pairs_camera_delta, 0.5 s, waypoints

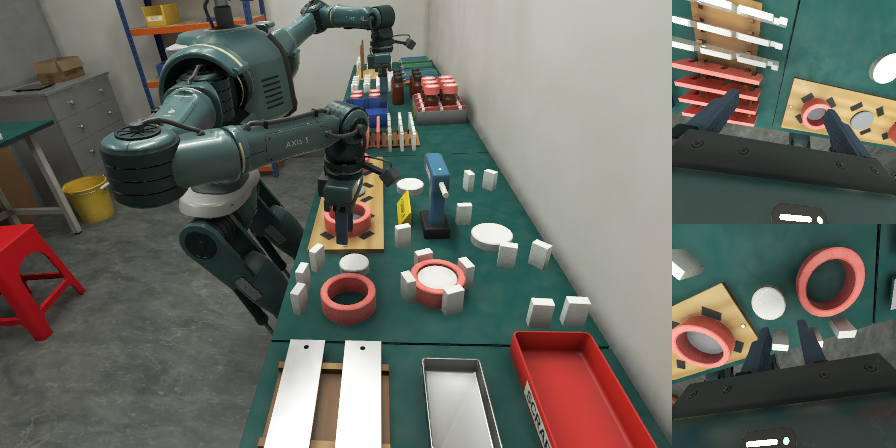R 17 14 738, 1 84 54, -24 53 -81, 35. L 148 -405 1214, 10 86 51, -10 52 -85, 110. Base. Camera 513, -8 -85 -52

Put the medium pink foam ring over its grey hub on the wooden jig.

R: position x=-5 y=+41 z=-69 rotation rx=-1.9 ry=-4.8 rz=-6.8 | L: position x=+0 y=+0 z=+0 | base forward=+0 left=+0 turn_left=+0.0
